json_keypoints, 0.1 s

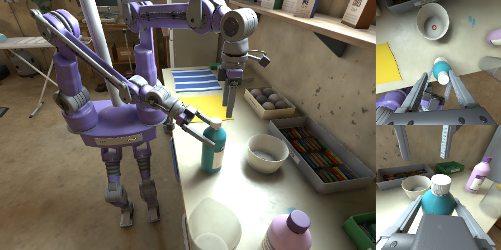R 350 400 157, 52 75 -41, 82 -57 0, 77. L 339 433 261, 1 0 -100, 99 -14 0, 56. Camera 842 223 596, -79 13 -61, 16 99 0
{"right": {"points": [287.5, 310.6, 206.3, 310.4, 428.1, 157.1, 389.8, 372.7, 157.2]}, "left": {"points": [338.8, 432.8, 380.6, 376.8, 427.5, 260.7, 302.1, 438.4, 260.4]}}

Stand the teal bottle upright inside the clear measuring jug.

{"right": {"points": [298.6, 307.8, 234.0, 327.4, 422.5, 185.4, 398.5, 371.0, 185.3]}, "left": {"points": [327.9, 481.3, 385.5, 365.2, 482.3, 265.3, 289.7, 481.5, 265.6]}}
